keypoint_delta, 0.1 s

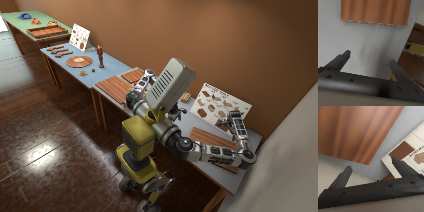R 584 864 745, 26 95 16, -25 -10 96, 110. L 221 933 856, 28 96 -10, -53 7 -84, 110. Base. Camera 1780, 6 66 75, 100 -9 0

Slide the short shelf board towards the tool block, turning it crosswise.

R535525480475502481516505489 L546524471483504509473507516 B500500500
